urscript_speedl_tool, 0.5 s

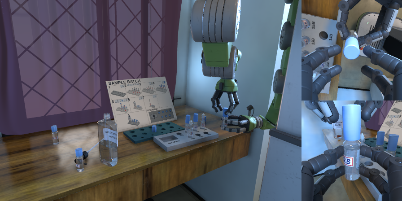R 367 356 934, -99 0 -15, -15 0 99, 19, tips 19 -17 146, 18 18 145, -18 17 146, -18 -17 146. L 348 282 922, 0 100 -1, 63 0 -78, 33, tips 18 24 147, 18 -25 146, -18 -24 146, -18 24 146. Base. Camera 1206, 0 25 97, 100 -1 0

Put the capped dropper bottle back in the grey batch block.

speedl(in_tool([0.000, 0.000, 0.000, 0.00, 0.00, 0.00]), a=5) # right
rq_move(246) # right
set_thumb([0.000, 0.000, 0.000]) # right
set_index([0.000, 0.000, 0.000]) # right
set_middle([0.000, 0.000, 0.000]) # right
set_ring([0.000, 0.000, 0.000]) # right
speedl(in_tool([0.017, 0.033, -0.001, 0.00, 0.01, -2.04]), a=5) # left
rq_move(186) # left
set_thumb([0.000, 0.002, 0.000]) # left
set_index([0.000, 0.000, 0.000]) # left
set_middle([0.000, 0.000, 0.000]) # left
set_ring([0.000, 0.000, 0.000]) # left
set_base([0.000, 0.000, 0.000])
